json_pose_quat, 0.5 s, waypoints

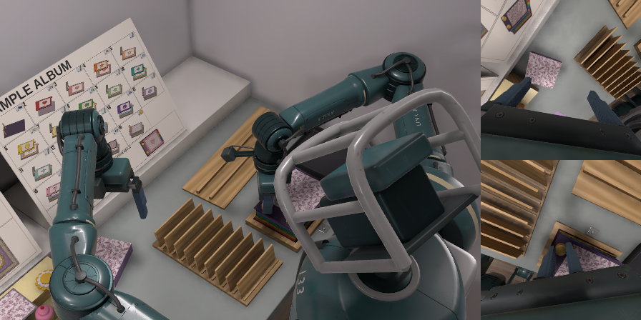R 368 -189 69, 1 1 -100, 66 -75 0, 20. L 545 76 154, -13 -3 -99, -84 -53 13, 110. Base. Camera -120 503 1037, 45 -55 -70, -77 -63 0
{"right": {"position": [0.368, -0.189, 0.069], "rotation": [0.002, -0.935, -0.355, -0.006], "gripper": 0.020}, "left": {"position": [0.545, 0.076, 0.154], "rotation": [0.045, 0.873, -0.483, -0.048], "gripper": 0.110}, "base": [0.000, 0.000, 0.000]}

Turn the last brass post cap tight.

{"right": {"rotation": [0.005, -0.993, 0.115, -0.004], "gripper": 0.014}}
